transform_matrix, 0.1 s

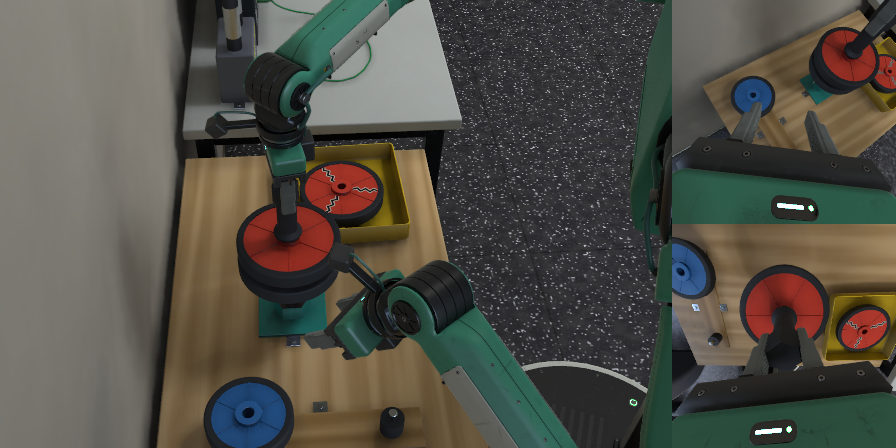R 616 139 285, 0 1 -100, 55 -83 -1, 35. L 468 350 298, 63 -21 -75, -31 -95 0, 58. Camera 266 918 1125, 22 -65 -73, -94 -33 0
right matrix: 0.835 0.550 -0.001 0.616 0.550 -0.835 0.006 0.139 0.002 -0.006 -1.000 0.285; gripper: 0.035
left matrix: 0.713 -0.313 0.627 0.468 -0.232 -0.950 -0.210 0.350 0.662 0.004 -0.750 0.298; gripper: 0.058

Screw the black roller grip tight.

right matrix: 0.997 0.077 -0.007 0.615 0.077 -0.997 -0.005 0.138 -0.008 0.004 -1.000 0.283; gripper: 0.000
left matrix: 0.713 -0.314 0.627 0.468 -0.233 -0.949 -0.211 0.349 0.662 0.004 -0.750 0.298
